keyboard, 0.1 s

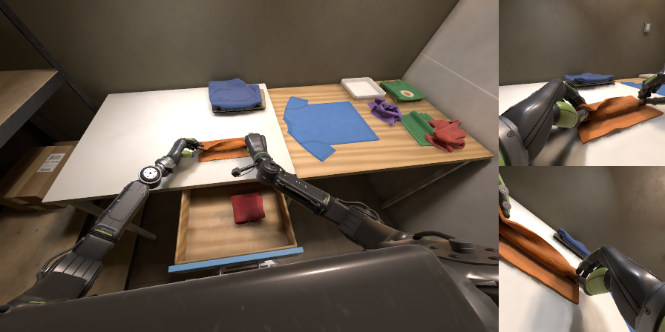R -3 541 489, -15 77 62, -19 -64 75, 0, tips 16 43 122, 21 59 125, 4 57 125, -12 56 122, -28 59 110. L -205 534 462, 66 60 46, 11 52 -84, 0, tips 16 -44 123, 20 -57 125, 5 -54 124, -12 -50 122, -28 -53 110. Base. Head -8 55. Camera 1373, 0 82 57, 100 0 0

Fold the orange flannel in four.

R> s1 z24 thumb 0 -2 0 index 0 1 0 middle 0 1 0 ring 0 1 0 little 0 1 0
